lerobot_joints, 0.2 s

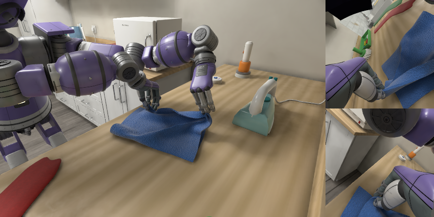R joints 120 -19 -90 53 108 -53 -34, 453 319 29, 4 7 -100, -16 98 6, 0, tips 15 36 125, 22 52 126, 3 50 127, -13 49 123. L joints 109 35 -30 40 75 -91 -84, 677 345 88, 28 9 -95, -27 96 1, 0, tips 13 -37 125, 18 -53 126, 3 -48 124, -13 -47 121. Torso joints 360. Camera 907 -120 371, -57 66 -49, 76 65 -1
{"right_j1.pos": 120.5, "right_j2.pos": -19.4, "right_j3.pos": -89.9, "right_j4.pos": 53.4, "right_j5.pos": 107.5, "right_j6.pos": -52.8, "right_j7.pos": -33.7, "right_grip.pos": 0, "right_thumb_x.pos": 15.2, "right_thumb_y.pos": 36.4, "right_thumb_z.pos": 125.5, "right_index_x.pos": 21.7, "right_index_y.pos": 52.4, "right_index_z.pos": 126.3, "right_middle_x.pos": 3.3, "right_middle_y.pos": 50.4, "right_middle_z.pos": 126.7, "right_ring_x.pos": -12.8, "right_ring_y.pos": 49.4, "right_ring_z.pos": 122.9, "left_j1.pos": 109.1, "left_j2.pos": 35.3, "left_j3.pos": -30.2, "left_j4.pos": 40.4, "left_j5.pos": 74.9, "left_j6.pos": -91.3, "left_j7.pos": -83.7, "left_grip.pos": 0, "left_thumb_x.pos": 13.1, "left_thumb_y.pos": -36.5, "left_thumb_z.pos": 125.3, "left_index_x.pos": 17.7, "left_index_y.pos": -52.7, "left_index_z.pos": 126.1, "left_middle_x.pos": 3.0, "left_middle_y.pos": -48.3, "left_middle_z.pos": 124.5, "left_ring_x.pos": -12.7, "left_ring_y.pos": -46.8, "left_ring_z.pos": 121.4, "t1.pos": 360.5}

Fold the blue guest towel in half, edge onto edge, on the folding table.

{"right_j1.pos": 124.0, "right_j2.pos": -16.9, "right_j3.pos": -89.8, "right_j4.pos": 56.8, "right_j5.pos": 110.4, "right_j6.pos": -54.2, "right_j7.pos": -32.7, "right_grip.pos": 0, "right_thumb_x.pos": 17.1, "right_thumb_y.pos": 61.8, "right_thumb_z.pos": 115.9, "right_index_x.pos": 19.9, "right_index_y.pos": 37.3, "right_index_z.pos": 120.1, "right_middle_x.pos": 4.6, "right_middle_y.pos": 41.5, "right_middle_z.pos": 121.7, "right_ring_x.pos": -12.9, "right_ring_y.pos": 47.4, "right_ring_z.pos": 121.3, "left_j1.pos": 110.4, "left_j2.pos": 34.9, "left_j3.pos": -30.1, "left_j4.pos": 41.9, "left_j5.pos": 74.7, "left_j6.pos": -92.2, "left_j7.pos": -80.8, "left_grip.pos": 0, "left_thumb_x.pos": 17.8, "left_thumb_y.pos": -61.5, "left_thumb_z.pos": 115.4, "left_index_x.pos": 19.7, "left_index_y.pos": -37.5, "left_index_z.pos": 120.8, "left_middle_x.pos": 4.6, "left_middle_y.pos": -44.4, "left_middle_z.pos": 122.5, "left_ring_x.pos": -12.7, "left_ring_y.pos": -47.0, "left_ring_z.pos": 121.1, "t1.pos": 355.6}
